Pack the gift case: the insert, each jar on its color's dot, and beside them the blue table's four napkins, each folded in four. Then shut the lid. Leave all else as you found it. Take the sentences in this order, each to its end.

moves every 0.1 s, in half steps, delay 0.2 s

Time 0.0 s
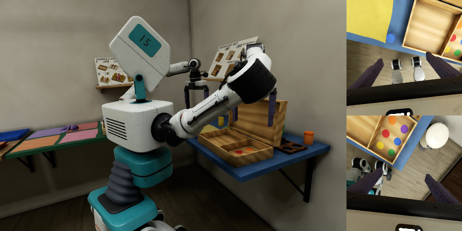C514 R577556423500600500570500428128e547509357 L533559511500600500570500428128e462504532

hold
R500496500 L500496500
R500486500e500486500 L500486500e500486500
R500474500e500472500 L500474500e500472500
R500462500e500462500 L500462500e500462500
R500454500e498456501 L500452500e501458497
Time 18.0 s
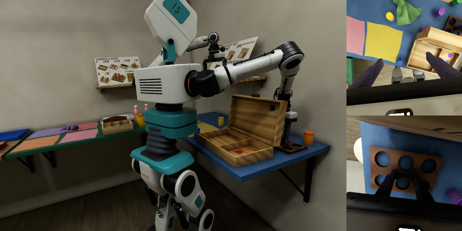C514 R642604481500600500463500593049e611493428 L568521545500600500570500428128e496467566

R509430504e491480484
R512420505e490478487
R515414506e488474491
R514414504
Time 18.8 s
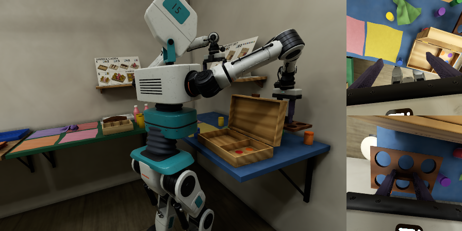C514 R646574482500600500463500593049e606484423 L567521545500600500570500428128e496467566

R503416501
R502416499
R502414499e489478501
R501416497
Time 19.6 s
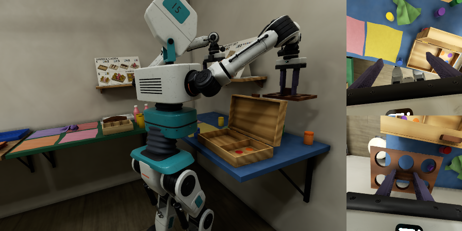C514 R648537482500600500463500593049e600472423 L568521545500600500570500428128e496467566

R500484500
hold
hold
hold
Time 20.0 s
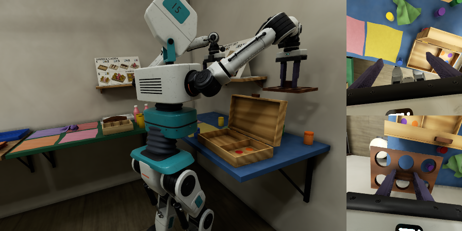C514 R648530482500600500463500593049e599470425 L567521545500600500570500428128e496467566

hold
B496500500
B485500500
B470500500
B456500500
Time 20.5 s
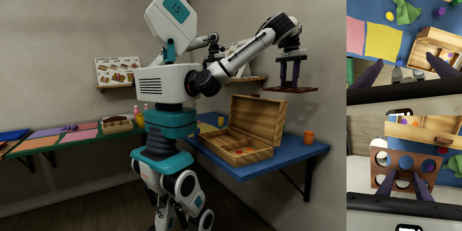C514 R647531481500600500463500593049e599470425 L567522544500600500570500428128e496467566

B447500500
B444500500
B447500500
B454500500
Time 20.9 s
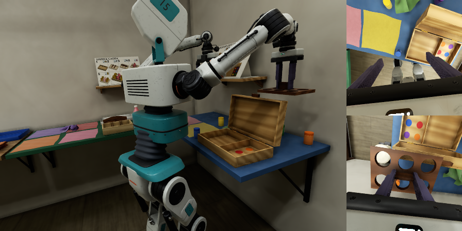C514 R633530467500600500463500593049e586470413 L552521530500600500570500428128e484467554

B466500500
B481500500
hold
hold
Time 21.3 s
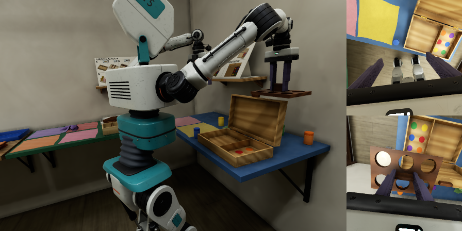C514 R619530454500600500463500593049e572470398 L539521517500600500570500428128e469467539

hold
hold
hold
hold
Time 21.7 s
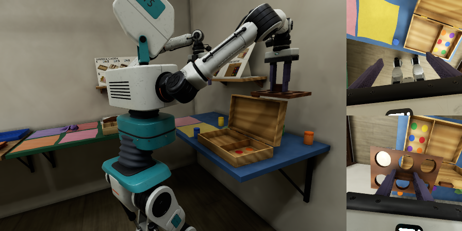C514 R620530455500600500463500593049e571470398 L539522518500600500570500428128e468467539

hold
R496500500500496500500
R491500500500490500500
R484498500500484500500
R479500500500480500500
